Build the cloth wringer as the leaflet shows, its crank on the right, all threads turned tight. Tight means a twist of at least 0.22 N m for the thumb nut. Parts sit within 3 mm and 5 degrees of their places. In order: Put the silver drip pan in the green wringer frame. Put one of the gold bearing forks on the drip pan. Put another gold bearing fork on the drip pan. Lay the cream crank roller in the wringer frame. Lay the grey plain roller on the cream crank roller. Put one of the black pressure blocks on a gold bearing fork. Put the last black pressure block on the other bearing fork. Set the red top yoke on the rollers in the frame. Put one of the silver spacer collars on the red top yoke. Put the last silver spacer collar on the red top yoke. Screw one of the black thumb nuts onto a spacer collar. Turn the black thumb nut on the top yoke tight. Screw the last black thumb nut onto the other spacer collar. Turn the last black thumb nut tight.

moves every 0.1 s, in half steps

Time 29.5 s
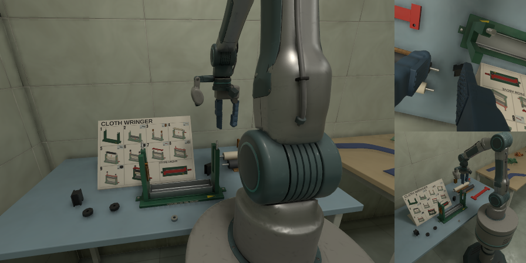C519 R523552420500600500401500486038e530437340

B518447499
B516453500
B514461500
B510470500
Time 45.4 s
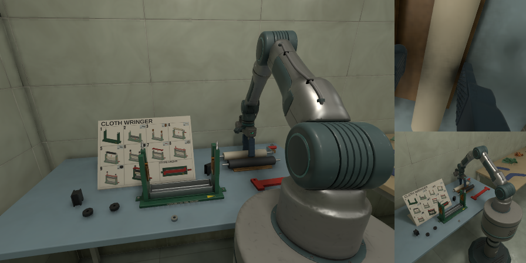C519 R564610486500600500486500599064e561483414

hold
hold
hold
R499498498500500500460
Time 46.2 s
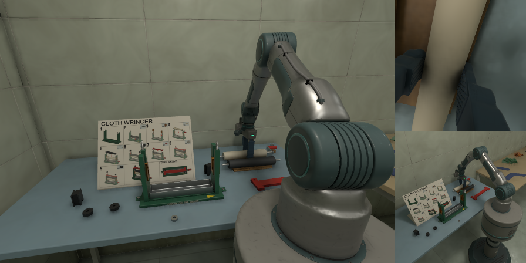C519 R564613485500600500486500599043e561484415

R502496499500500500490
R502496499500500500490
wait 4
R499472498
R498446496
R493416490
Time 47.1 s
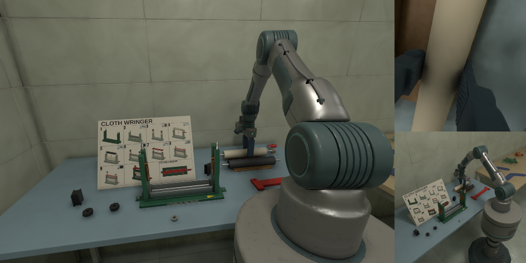C519 R564609485500600500486500599043e561481413

R484400479
R468398461
R455408445
R443424431
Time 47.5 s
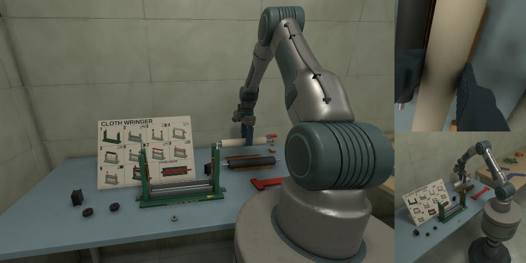C519 R558591478500600501486499599043e558467402

R439432424
R435436421
R435436421
R435436421
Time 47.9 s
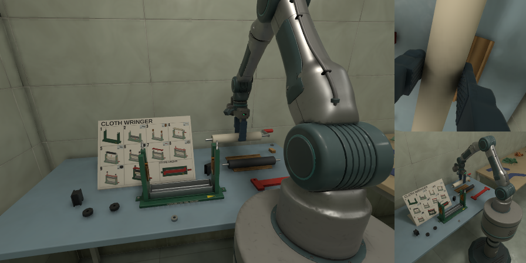C519 R545578463500600501486499599043e552455388

R437438420
R437438420
R435438421
R433438422
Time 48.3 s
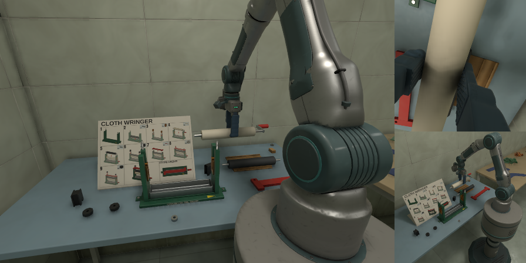C519 R532567447500600501486499599043e548445372

R431440421
R424448425
R418458428
R411468434
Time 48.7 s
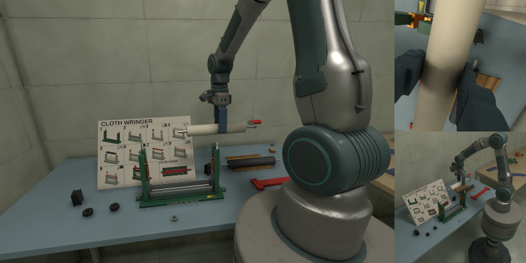C519 R517558432500600501486499599043e546440358

R405474437
R402480439
R400486440
R401494442
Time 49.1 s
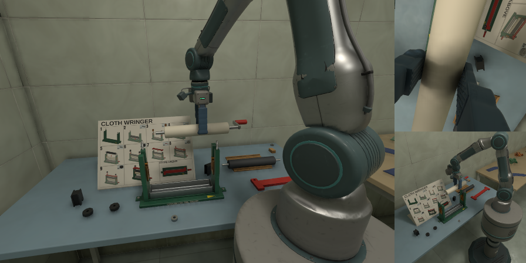C519 R497554419500600501486499599043e542439352

R408506447
R437528463
R469550480
R492564493
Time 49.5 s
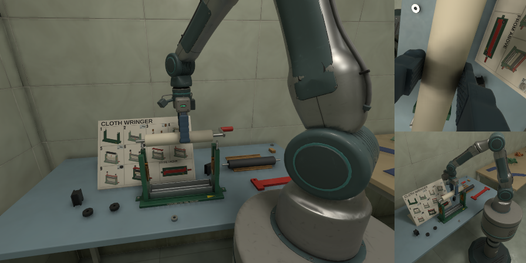C519 R483561412500600501486499599043e535441354

R498562496
R501556497
R503544496
R503522496
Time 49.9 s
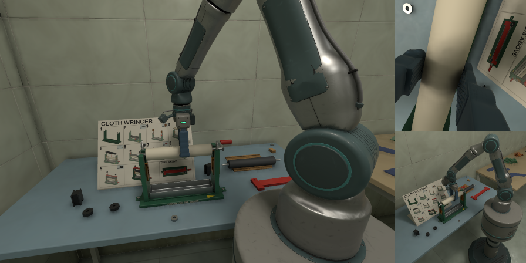C519 R483574412500600500486500599043e529444360

R503502496
hold
hold
R502502499
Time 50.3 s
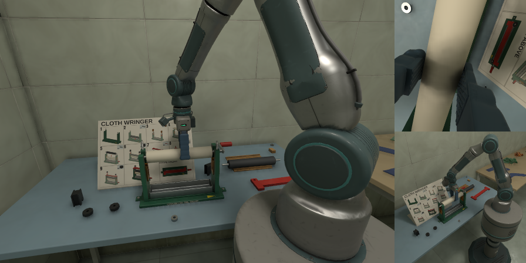C519 R483575411500600500486500599043e529445360

R502512499
R502522499
R502526499
R503534496
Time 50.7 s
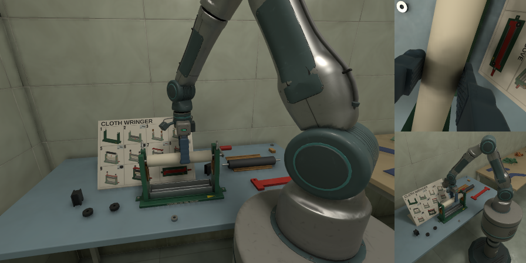C519 R483580412500600500486500599043e527447363

R503542496
R503544496
R504538498
R504526498
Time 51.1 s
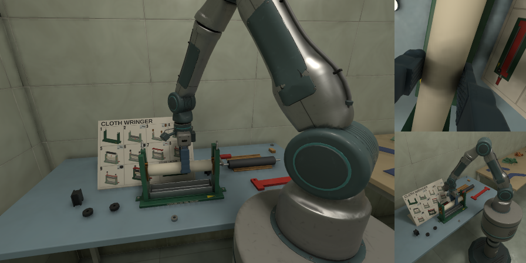C519 R483589412500600500486500599043e522451368

R501516497
R501504497
hold
hold
R502494495
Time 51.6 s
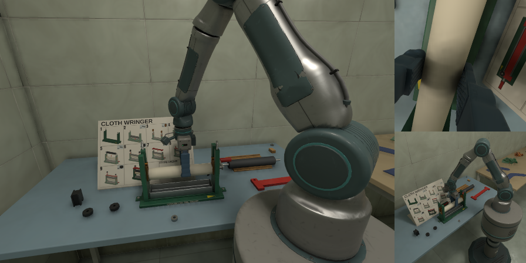C519 R483593412500600500486500599043e521452370

R503498494500500500514
hold
R502498495500500500500
hold
